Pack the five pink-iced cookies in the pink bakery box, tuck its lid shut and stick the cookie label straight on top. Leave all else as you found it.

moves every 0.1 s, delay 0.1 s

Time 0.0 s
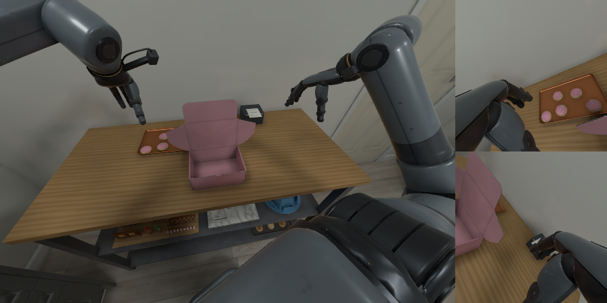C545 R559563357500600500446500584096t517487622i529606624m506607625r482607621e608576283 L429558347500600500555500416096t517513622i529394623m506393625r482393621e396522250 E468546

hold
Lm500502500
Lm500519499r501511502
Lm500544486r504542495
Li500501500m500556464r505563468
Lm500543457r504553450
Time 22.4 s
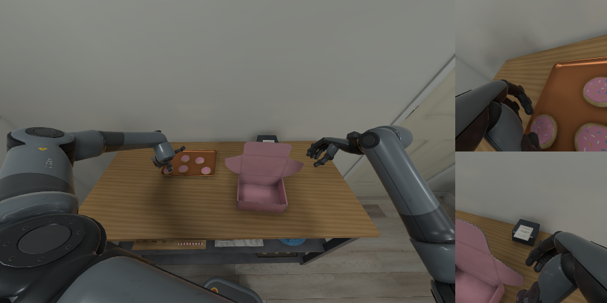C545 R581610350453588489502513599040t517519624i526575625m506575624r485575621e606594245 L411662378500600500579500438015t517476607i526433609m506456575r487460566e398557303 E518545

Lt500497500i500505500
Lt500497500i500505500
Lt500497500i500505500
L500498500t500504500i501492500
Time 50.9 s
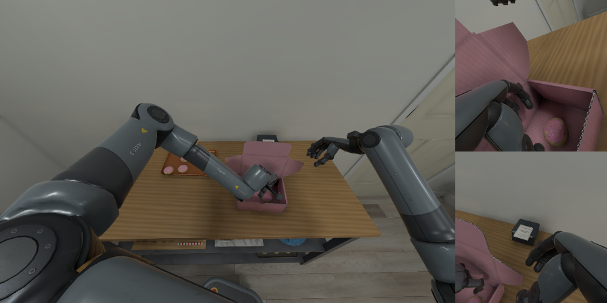C545 R581610350453588489502513599040t517519624i526575625m506575624r485575621e606594245 L539649340501600500439500420036t517490613i527418615m506456574r487460566e448555324 E518545

L448488499
L444496499500501501500m500500501e450488491
L443499500e453488486
L444499502499501500500e453487482
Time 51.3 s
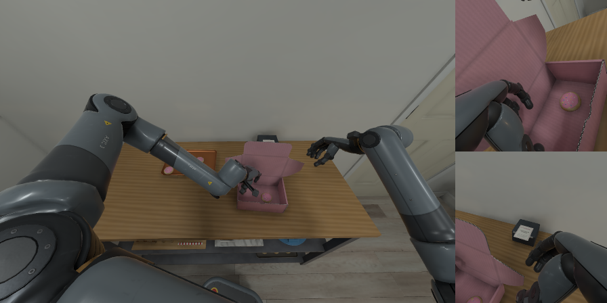C545 R581610350453588489502513599040t517519624i526575625m506575624r485575621e607594245 L518645339500600501439501421036t517490613i527418615m506457575r487460567e429549321 E518545

L444500505499501500500
L445499510
L446500513
L448500520
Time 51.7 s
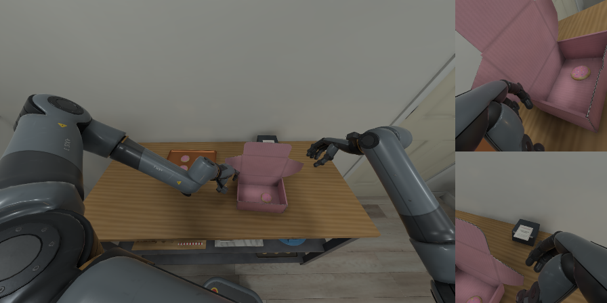C545 R581611350453588489502513599040t517519624i526575625m506575624r485575621e606594245 L494644342500600500438501421036t517490613i527418615m506456575r487460567e408544311 E518545

L452501527499501501500
L459503535e489490489
L465506541500501500500e499496498
L470508546
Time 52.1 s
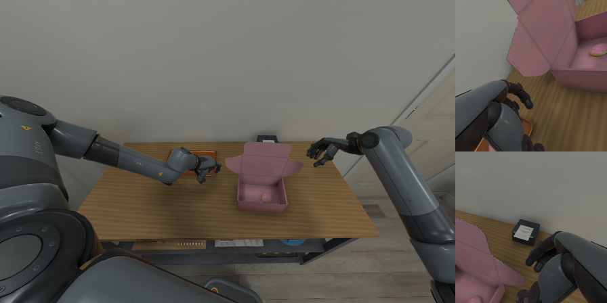C545 R581611350453588489502513599040t517519624i526575625m506575624r485575621e607594245 L474645355500600500437500422036t517490613i527418615m506456575r487460567e398541303 E518545

L473509548
L477510550500500500500
L480511550500501500500
L483510549
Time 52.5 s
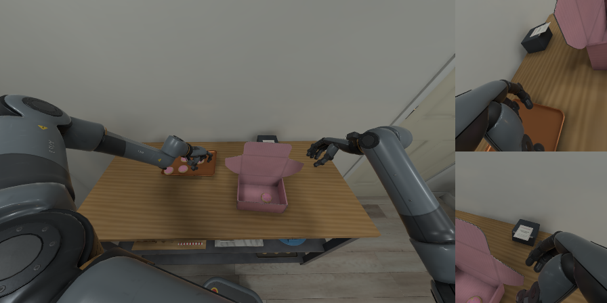C545 R581611350453588489502513599040t517519624i526575625m506575624r485575621e607594245 L462650376500600499436500423036t517490613i527418615m506456575r487460567e402542306 E518545

L484509546
L486509539
L489508531
L492510522501500500500
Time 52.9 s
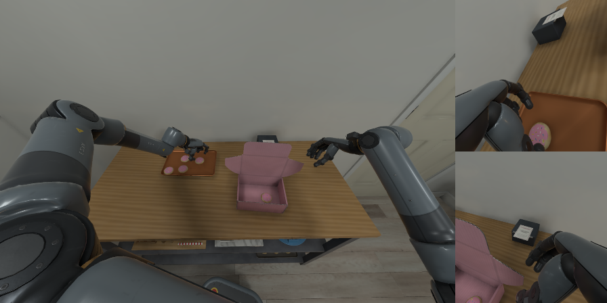C545 R581611350453588489502513599040t517519624i526575625m506575624r485575621e606594245 L455654394500600499436500423036t517490613i527418615m506456575r487460567e411549313 E518545

L494511514
L497508506
hold
hold
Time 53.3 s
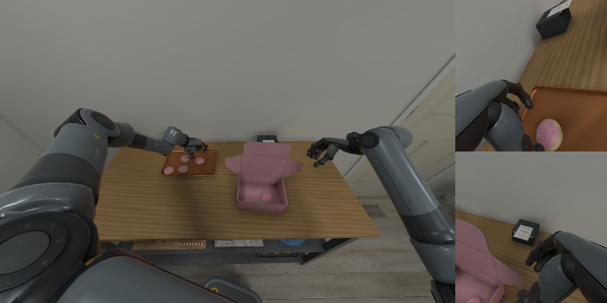C545 R581611350453588489502513599040t517519624i526575625m506575624r485575621e606594245 L453658399500600499436500423036t517490613i527418615m506456575r487460567e416555316 E518545

hold
L499512499
L499524499
L499525499
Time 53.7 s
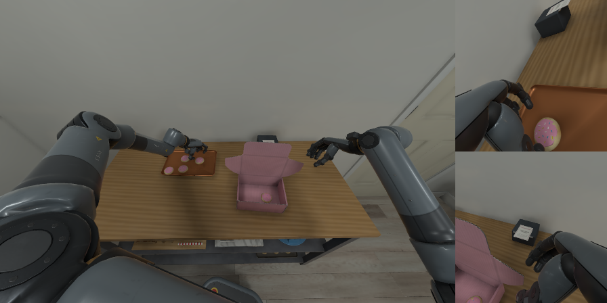C545 R581611350453588489502513599040t517519624i526575625m506575624r485575621e606594245 L453661399500600500436500423036t517490613i527418615m506456575r487460567e416557316 E518545

L500518500
L499514499
L500510499
L500505500
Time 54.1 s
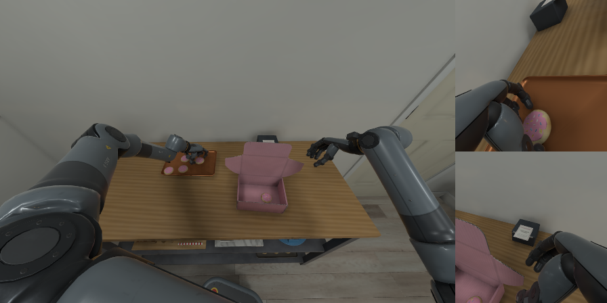C545 R581611350453588489502513599040t517519624i526575625m506575624r485575621e606594245 L453669398500600500436500423036t517490613i527418615m506456575r487460567e418565315 E518545

L500502500
hold
Li500499500
Lt500497496i500502496
L500504500t501495494i500504494
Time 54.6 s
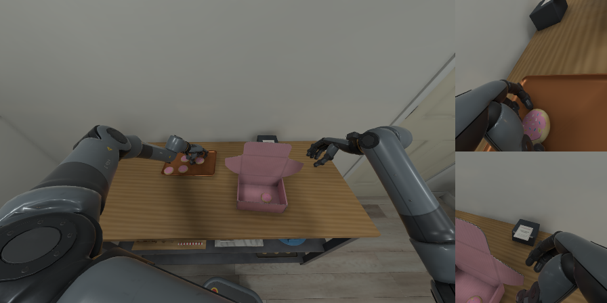C545 R581611350453588489502513599040t517519624i526575625m506575624r485575621e606594245 L453669399501600500436500423036t517490613i527418615m506456575r487460567e418566316 E518545

L500505500i500505495
L501504500t500495498i500505498
L500503500t500499500i500501500
Lt500497500i500503500m500500499r500500499
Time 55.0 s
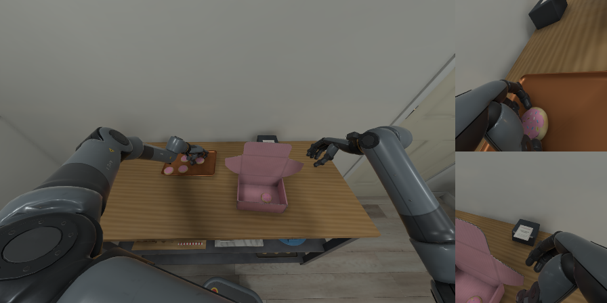C545 R581611350453588489502513599040t517519624i526575625m506575624r485575621e606594245 L453671399501600500436500423030t517485608i527422609m506456575r487460567e419567315 E518545

Lt500496500i500504499m500500497r500500497
hold
Lm500500497r500500497
L500499500i500504500m500500497r500500497
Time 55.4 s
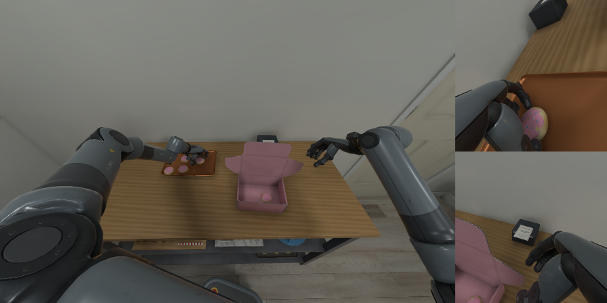C545 R581611350453588489502513599040t517519624i526575625m506575624r485575621e606594245 L453671399501600500436500423029t517485608i527422609m506456572r487460564e419567316 E518545

L500496500
L499492500m500500497r500499498
L499488500t501495499i500505498m500500497r500499498
L500484499
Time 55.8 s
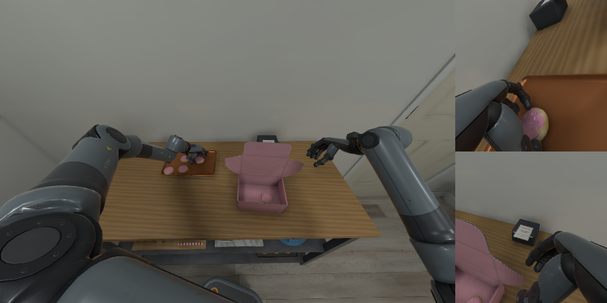C545 R581611350453588489502513599040t517519624i526575625m506575624r485575621e606594244 L453668399500600500436500423029t517485609i527423610m506456569r487459561e418565315 E518545

L500482500t501494499i499506498m500500497r500499498
L500488500
L500495500t501493498m500500497r500499497
hold
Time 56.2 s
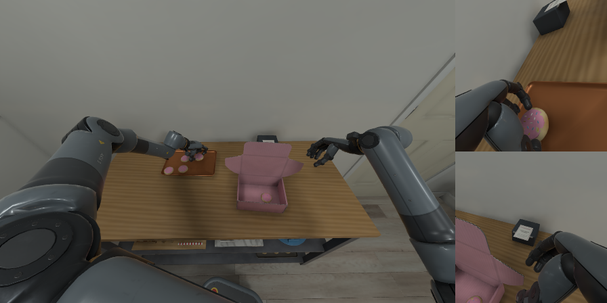C545 R581611350453588489502513599040t517519624i526575625m506575624r485575621e606594245 L453663399500600500436500423029t517485609i527423609m506456566r487458559e416560316 E518545

hold
L502491495m500499499
L505483489
L508481481
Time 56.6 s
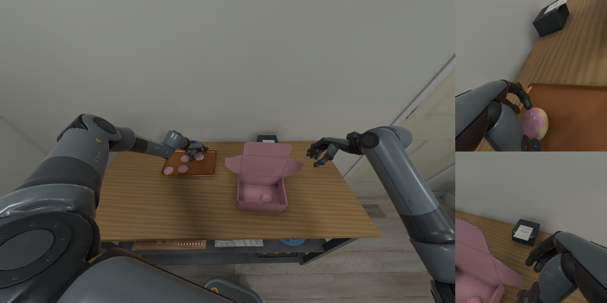C545 R581611350453588489502513599040t517519624i526575625m506575624r485575621e606594244 L454660397500600500436500423029t517485608i527422609m506456564r486457557e415558315 E518545

L511483472
L515483464
L518483458499499500500
L521485455
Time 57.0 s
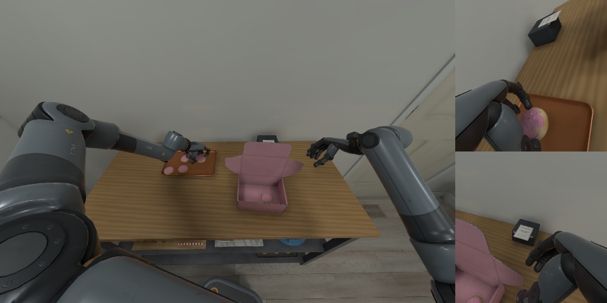C545 R581611350453588489502513599040t517519624i526575625m506575624r485575621e606594245 L459653384500600500436500423029t517484608i527422609m506455563r486457557e407548311 E518545

L522489453
L523492452500500500500
L524494452
L526497453499499500500
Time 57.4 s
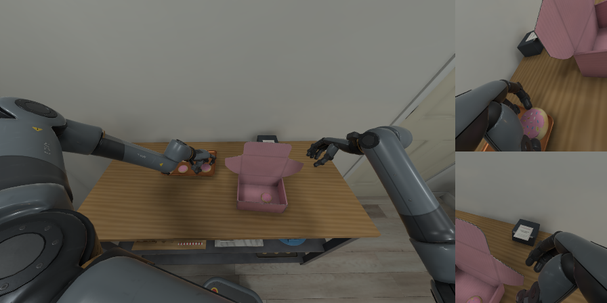C545 R581611350453588489502513599040t517519624i526575625m506575624r485575621e606594245 L469648364500600501437500422029t517484608i527422609m506455563r486457557e400543305 E518545

L530497456e501499501
L536498462e510502509
L543497469500500500500e516505515
L548497477e526507521
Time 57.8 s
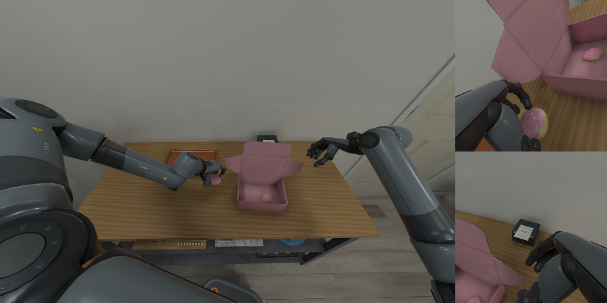C545 R581610350453588489502513599040t517519624i526575625m506575624r485575621e607594245 L484646347500600500438500422029t517484608i527422609m506455563r486457557e400543305 E518545

L551497483500499500500
L552498489t502494499i499507498
L553497493
L553497496e545506520
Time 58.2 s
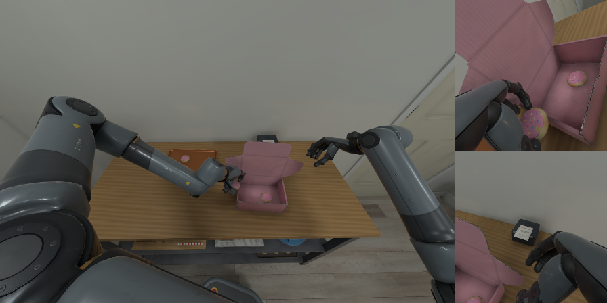C545 R581610350453588489502513599040t517519624i526575625m506575624r485575621e606594245 L506645340500600500438500421029t517485608i527422609m506455563r486457557e413547315 E518545

L553497498500499500500e548504518
L552497499e547505513
L547498499e543507509
L540498500e535507505
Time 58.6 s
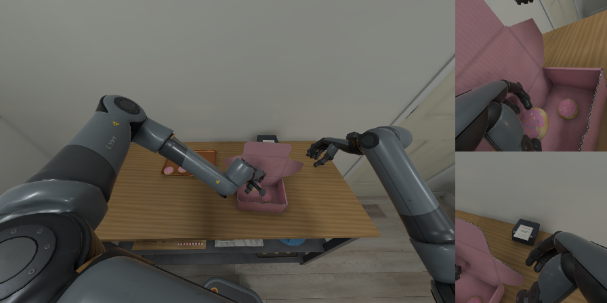C545 R581611350453588489502513599040t517519624i526575625m506575624r485575621e606594245 L528645340499600499439499421029t517485608i527422609m506455563r486457557e433550322 E518545

L532499499e530507503
L524501500500499499500e522505501
L518503500e517505500
L510503500
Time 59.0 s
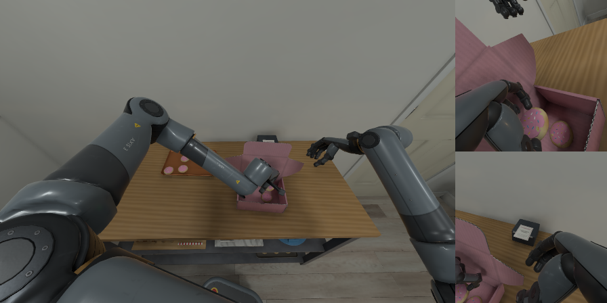C545 R581610350453588489502513599040t517519624i526575625m506575624r485575621e606594245 L541645340500600499440499420029t517485608i527422609m506455563r486457557e446552324 E518545

hold
hold
L499499500501500500500
hold
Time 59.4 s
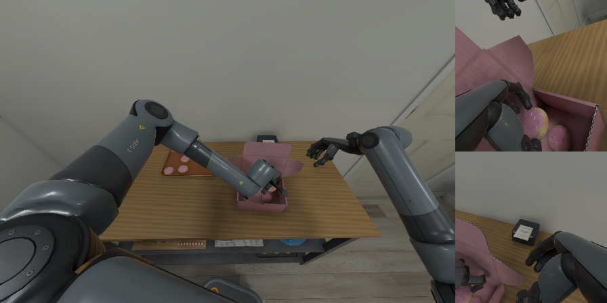C545 R581611350453588489502513599040t517519624i526575625m506575624r485575621e606594245 L543645340500600499440500420029t517485608i527422609m506455563r486457557e449553324 E518545

hold
L500512500
L500525500
L499532499
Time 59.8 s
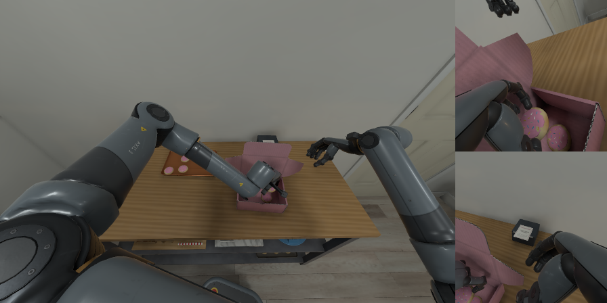C545 R581611350453588489502513599040t517519624i526575625m506575624r485575621e606594245 L543649340500600500440500420029t517485608i527422609m506455563r486457557e449554324 E518545

L500531499e507520497
L500529499
L500525500
L499520500
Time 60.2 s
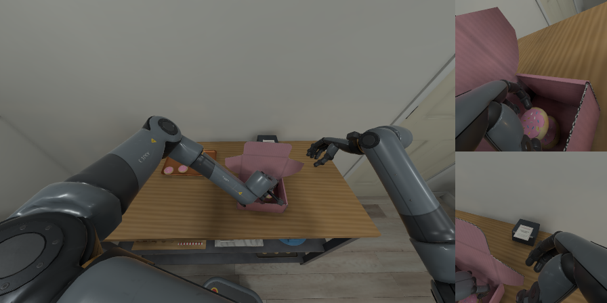C545 R581610350453588489502513599040t517519624i526575625m506575624r485575621e606594245 L543662340500600500440500420029t517485608i527422609m506455563r486457557e452563322 E518545

L499516499
L500512499
L500509500
L500505500
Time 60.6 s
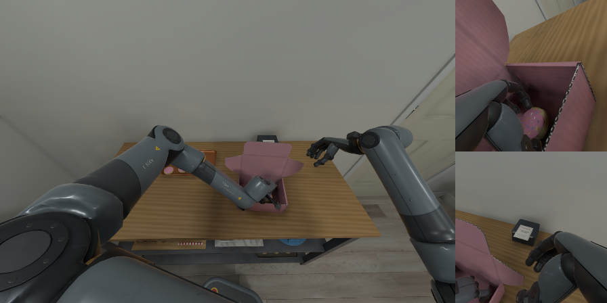C545 R581610350453588489502513599040t517519624i526575625m506575624r485575621e606594245 L543668340500600500440500420029t517485608i527422609m506455563r486457557e453569321 E518545

hold
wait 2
L499501500t501497499i500504499
L499500500t500500501i500500501
L500498500t500501500i500499501
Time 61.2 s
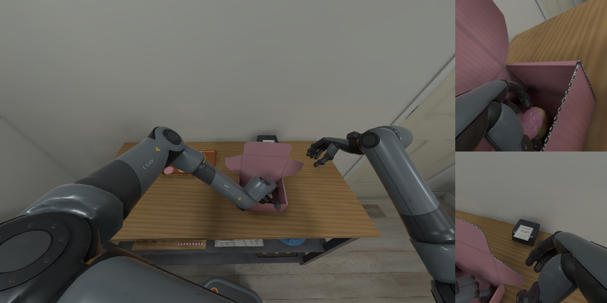C545 R581610350453588489502513599040t517519624i526575625m506575624r485575621e607594245 L543668340500600500440500420030t517485608i527422609m506455563r486457557e453570321 E518545

L500496500t500502502i500498503
L500494500t500503503i500497504
L500491500t500505505i500496505m500501503r500501502e500491502
L500484500i500498503m500500506r500501505e500484504
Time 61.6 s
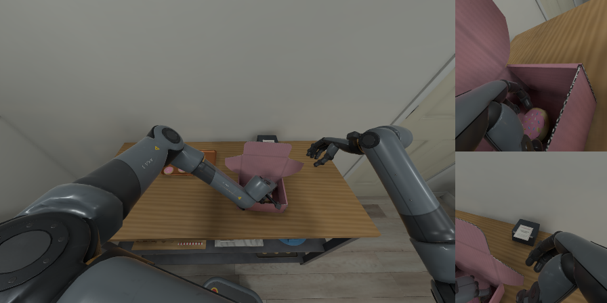C545 R581610350453588489502513599040t517519624i526575625m506575624r485575621e606594245 L543667340500600500440500420033t517487610i527420612m506455563r486457557e452569321 E518545

L500476500t500502502m500500506r500501505
L500471500m500500506r500501506
L497468501m500500505r500501505
L485469501m500500505r500501504
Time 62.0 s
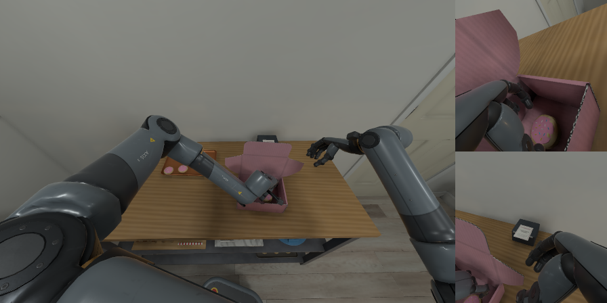C545 R581610350453588489502513599040t517519624i526575625m506575624r485575621e606594245 L543657340500600500440500420037t517490614i527418615m506456570r487459562e451562323 E518545

L472472500m500500503e472474502
L458481500500499500500r500500501e463478499
L451490501
L447496501
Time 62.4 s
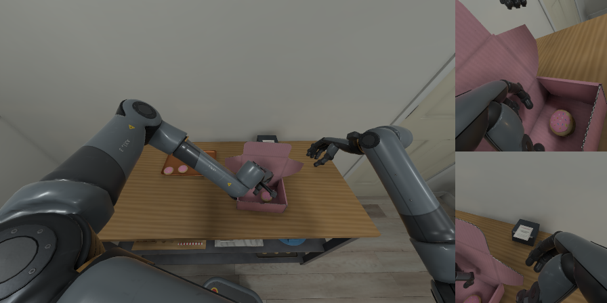C545 R581610350453588489502513599040t517519624i526575625m506575624r485575621e606594245 L532646340500600501440501420037t517490613i527418615m506456575r487460566e439552323 E518545

L447498501499499500500
L447499502e455487484
L448499504
L449500507
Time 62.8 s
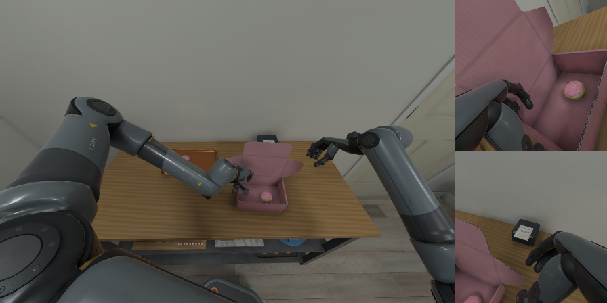C545 R581611350453588489502513599040t517519624i526575625m506575624r485575621e606594245 L509645340501600500441501419037t517490613i527418615m506456575r487460566e418548317 E518545

L448501510499499501500
L449501515
L451503519e475491478
L454503524500499500500e480490481
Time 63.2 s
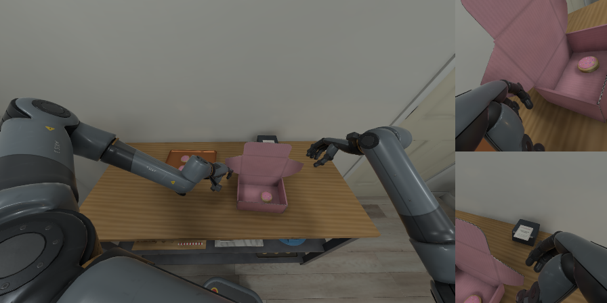C545 R581611350453588489502513599040t517519624i526575625m506575624r485575621e606594245 L487645344500600500442500419037t517490613i527418615m506456575r487460566e402544307 E518545

L456503528
L459504531
L460505534500499500500
L462506536
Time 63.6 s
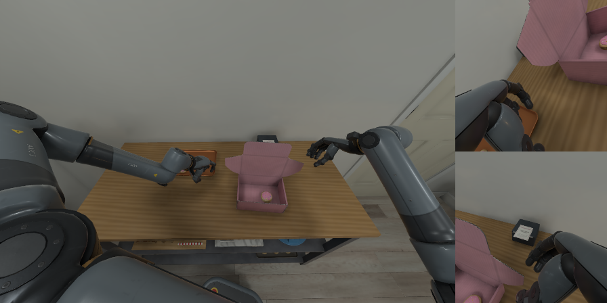C545 R581610350453588489502513599040t517519624i526575625m506575624r485575621e606594245 L468646356500600500443500418037t517490613i527418615m506456575r487460566e395541300 E518545

L464506538
L466506539500499501500
L466506539
L468506540500499500500
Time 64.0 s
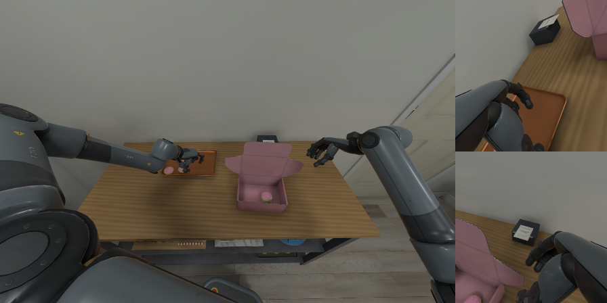C545 R581610350453588489502513599040t517519624i526575625m506575624r485575621e607594245 L451649372500600500444500417037t517490613i527418615m506456575r487460566e395542300 E518545

L470507541
L473508540501499500500
L476508538
L480507532
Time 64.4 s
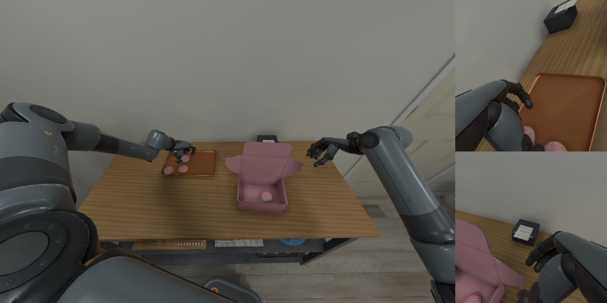C545 R581610350453588489502513599040t517519624i526575625m506575624r485575621e606594245 L438652389500600499444500417037t517490613i527418615m506456575r487460566e401547306 E518545

L485506526
L489509517
L493511510
L497507505
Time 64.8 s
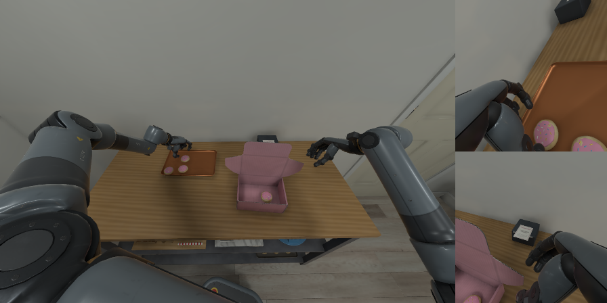C545 R581611350453588489502513599040t517519624i526575625m506575624r485575621e606594245 L431656400500600499445500417037t517490613i527418615m506456575r487460566e408555312 E518545

hold
L499500500
L500500499500499500500
hold
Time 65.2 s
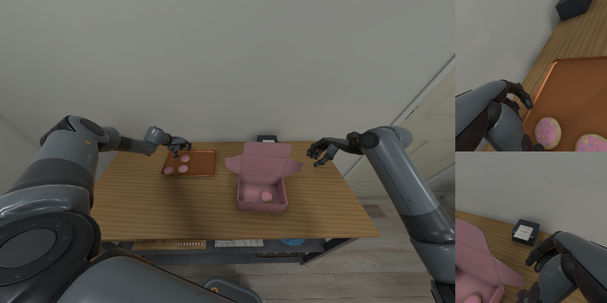C545 R581610350453588489502513599040t517519624i526575625m506575624r485575621e606594245 L430658402500600500445500417037t517490613i527418615m506456575r487460566e410557312 E518545

hold
L500512501
L501523502
L502525501
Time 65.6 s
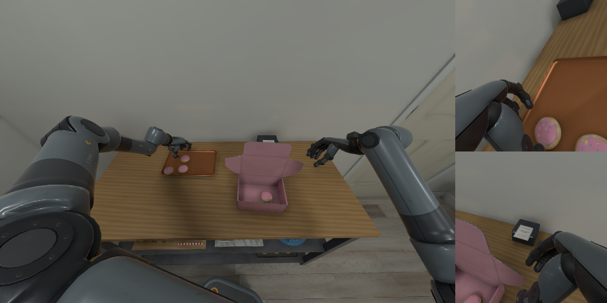C545 R581610350453588489502513599040t517519624i526575625m506575624r485575621e606594245 L430659402500600500445500416037t517490613i527418615m506456575r487460566e410559313 E518545

L501518501
L500514499
L500510499
hold
